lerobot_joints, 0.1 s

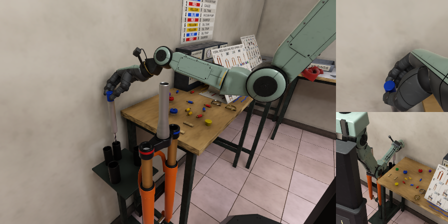R joints 6 18 82 23 -48 32, 777 39 333, 34 62 -71, 87 -48 0, 20, tips 20 36 149, 30 74 150, 8 76 150, -13 51 67. Torso joints 740. Base. Camera 300 551 622, 35 -80 -48, -91 -42 3
{"j1.pos": 6.2, "j2.pos": 18.4, "j3.pos": 81.5, "j4.pos": 22.6, "j5.pos": -48.4, "j6.pos": 31.5, "grip.pos": 17, "thumb_x.pos": 19.5, "thumb_y.pos": 36.4, "thumb_z.pos": 148.5, "index_x.pos": 30.2, "index_y.pos": 74.5, "index_z.pos": 149.5, "middle_x.pos": 8.5, "middle_y.pos": 75.6, "middle_z.pos": 149.7, "ring_x.pos": -13.4, "ring_y.pos": 51.3, "ring_z.pos": 67.0, "t1.pos": 740.1, "forward.pos": 0.0, "left.pos": 0.0, "turn_left.pos": 0.0}

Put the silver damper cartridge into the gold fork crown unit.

{"j1.pos": 6.3, "j2.pos": 18.4, "j3.pos": 80.5, "j4.pos": 23.0, "j5.pos": -47.6, "j6.pos": 31.0, "grip.pos": 4, "thumb_x.pos": 22.4, "thumb_y.pos": 60.5, "thumb_z.pos": 140.6, "index_x.pos": 28.7, "index_y.pos": 64.8, "index_z.pos": 146.4, "middle_x.pos": 7.4, "middle_y.pos": 63.0, "middle_z.pos": 144.6, "ring_x.pos": -13.3, "ring_y.pos": 50.9, "ring_z.pos": 67.2, "t1.pos": 750.5, "forward.pos": 0.0, "left.pos": 0.0, "turn_left.pos": 0.0}
